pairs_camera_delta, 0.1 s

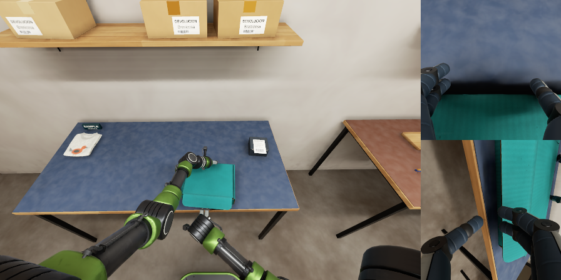R -28 370 850, 3 -7 100, 3 -100 -8, 20, tips 0 -19 146, 12 18 147, -12 18 146. L -25 124 1070, 6 4 100, 99 15 -7, 110, tips 0 64 146, 12 -63 146, -12 -63 147. Base. Head 0 48. Camera 953, 0 -67 -74

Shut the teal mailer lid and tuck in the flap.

R: position x=+2 y=+8 z=+16 rotation rx=-0.1 ry=-0.1 rz=+0.0 grip=+1 thumb thumb_x=+0 thumb_y=+0 thumb_z=-1 index index_x=+0 index_y=+0 index_z=+0 middle middle_x=+0 middle_y=+0 middle_z=+0 | L: position x=+0 y=+1 z=+1 rotation rx=+0.0 ry=-0.1 rz=+0.1 grip=-1 thumb thumb_x=+0 thumb_y=+0 thumb_z=-1 index index_x=+0 index_y=+0 index_z=+1 middle middle_x=+0 middle_y=+1 middle_z=+0 | base forward=+0 left=+0 turn_left=+0.0
